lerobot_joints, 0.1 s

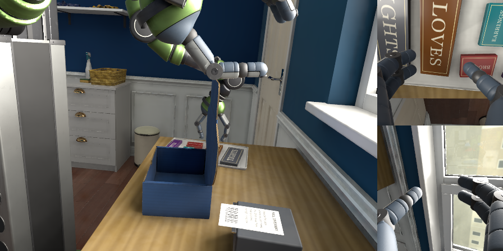R joints 15 0 112 18 -85 -34, 607 -243 393, 89 34 -31, 28 12 95, 50, tips 0 -34 146, 12 32 147, -12 32 147. L joints 25 7 63 -11 -106 -18, 377 386 63, 6 0 -100, -99 -11 -6, 65, tips 0 41 145, 12 -41 147, -12 -41 147. Torso joints 845. Base. Camera 647 -592 378, -34 90 -27, 93 37 6
{"right_j1.pos": 15.2, "right_j2.pos": -0.4, "right_j3.pos": 112.4, "right_j4.pos": 18.2, "right_j5.pos": -85.4, "right_j6.pos": -33.6, "right_grip.pos": 39, "right_thumb_x.pos": 0.0, "right_thumb_y.pos": -34.2, "right_thumb_z.pos": 145.7, "right_index_x.pos": 11.5, "right_index_y.pos": 32.4, "right_index_z.pos": 146.8, "right_middle_x.pos": -11.5, "right_middle_y.pos": 32.4, "right_middle_z.pos": 146.8, "left_j1.pos": 25.1, "left_j2.pos": 7.4, "left_j3.pos": 63.1, "left_j4.pos": -11.4, "left_j5.pos": -105.6, "left_j6.pos": -18.2, "left_grip.pos": 51, "left_thumb_x.pos": 0.0, "left_thumb_y.pos": 41.3, "left_thumb_z.pos": 145.1, "left_index_x.pos": 11.5, "left_index_y.pos": -40.7, "left_index_z.pos": 146.6, "left_middle_x.pos": -11.5, "left_middle_y.pos": -40.7, "left_middle_z.pos": 146.6, "t1.pos": 845.1, "forward.pos": 0.0, "left.pos": 0.0, "turn_left.pos": 0.0}

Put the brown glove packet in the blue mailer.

{"right_j1.pos": 15.2, "right_j2.pos": -0.3, "right_j3.pos": 112.4, "right_j4.pos": 18.1, "right_j5.pos": -85.4, "right_j6.pos": -33.6, "right_grip.pos": 40, "right_thumb_x.pos": 0.0, "right_thumb_y.pos": -34.4, "right_thumb_z.pos": 146.0, "right_index_x.pos": 11.5, "right_index_y.pos": 32.8, "right_index_z.pos": 146.9, "right_middle_x.pos": -11.5, "right_middle_y.pos": 32.8, "right_middle_z.pos": 146.9, "left_j1.pos": 25.2, "left_j2.pos": 7.5, "left_j3.pos": 63.0, "left_j4.pos": -11.4, "left_j5.pos": -105.6, "left_j6.pos": -18.4, "left_grip.pos": 51, "left_thumb_x.pos": 0.0, "left_thumb_y.pos": 41.6, "left_thumb_z.pos": 145.1, "left_index_x.pos": 11.5, "left_index_y.pos": -40.8, "left_index_z.pos": 146.6, "left_middle_x.pos": -11.5, "left_middle_y.pos": -40.8, "left_middle_z.pos": 146.6, "t1.pos": 845.0, "forward.pos": 0.8, "left.pos": -0.3, "turn_left.pos": 0.0}
